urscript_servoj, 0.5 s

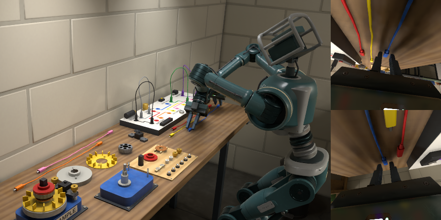R joints 116 31 -128 107 89 -98 -24, 440 -271 848, 3 -64 -77, 100 5 0, 21. L joints 110 9 -122 95 103 -102 -10, 419 141 841, -4 66 -75, -100 -6 1, 21. Torso joints 262. Base. Camera -251 1676 1523, 44 -83 -34, -87 -49 6
servoj([2.0175, 0.5346, -2.2280, 1.8701, 1.5464, -1.7060, -0.4272]) # right
rq_move(206) # right
servoj([1.9259, 0.1513, -2.1245, 1.6616, 1.7958, -1.7795, -0.1780]) # left
rq_move(207) # left
set_torso([0.262])
set_base([0.000, 0.000, 0.0000])

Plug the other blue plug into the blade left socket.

servoj([1.9891, 0.5274, -2.2359, 1.8610, 1.5277, -1.6890, -0.4165]) # right
servoj([1.9064, 0.1374, -2.1487, 1.6505, 1.7868, -1.7503, -0.1736]) # left
set_torso([0.263])
